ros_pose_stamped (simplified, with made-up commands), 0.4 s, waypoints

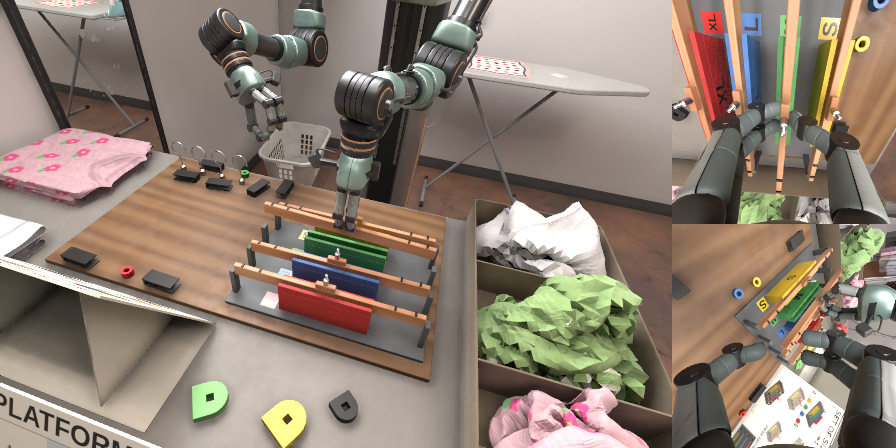R 522 -41 1046, 18 68 -71, 18 69 70, 34, tips 0 -26 129, 12 24 130, -12 25 130. L 587 193 968, 5 0 -100, -96 -26 -5, 4, tips 0 11 145, 12 -10 146, -12 -10 146. Base. Camera 1055 423 1397, -67 -37 -64, -53 85 6
right_pose: {position: {x: 0.5223, y: -0.0413, z: 1.0464}, orientation: {x: 0.121, y: 0.917, z: 0.377, w: 0.049}}
right_gripper: {position: 0.0336}
right_thumb: {thumb_x: 0.0000, thumb_y: -0.0262, thumb_z: 0.1291}
right_index: {index_x: 0.0115, index_y: 0.0243, index_z: 0.1301}
right_middle: {middle_x: -0.0115, middle_y: 0.0246, middle_z: 0.1302}
left_pose: {position: {x: 0.5865, y: 0.1927, z: 0.9682}, orientation: {x: -0.793, y: 0.608, z: -0.017, w: 0.016}}
left_gripper: {position: 0.0039}
left_thumb: {thumb_x: 0.0000, thumb_y: 0.0112, thumb_z: 0.1445}
left_index: {index_x: 0.0115, index_y: -0.0096, index_z: 0.1462}
left_middle: {middle_x: -0.0115, middle_y: -0.0100, middle_z: 0.1463}
base: {forward: 0.0000, left: 0.0000, turn_left: 0.000}

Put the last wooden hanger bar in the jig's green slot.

right_pose: {position: {x: 0.5223, y: -0.0416, z: 1.0464}, orientation: {x: 0.121, y: 0.917, z: 0.378, w: 0.049}}
right_gripper: {position: 0.0340}
right_thumb: {thumb_x: 0.0000, thumb_y: -0.0270, thumb_z: 0.1292}
right_index: {index_x: 0.0115, index_y: 0.0253, index_z: 0.1300}
right_middle: {middle_x: -0.0115, middle_y: 0.0254, middle_z: 0.1301}
left_pose: {position: {x: 0.5861, y: 0.1936, z: 0.9535}, orientation: {x: -0.792, y: 0.611, z: -0.017, w: 0.021}}
left_gripper: {position: 0.0000}
left_thumb: {thumb_x: 0.0000, thumb_y: -0.0098, thumb_z: 0.1333}
left_index: {index_x: 0.0115, index_y: 0.0078, index_z: 0.1377}
left_middle: {middle_x: -0.0115, middle_y: 0.0087, middle_z: 0.1373}
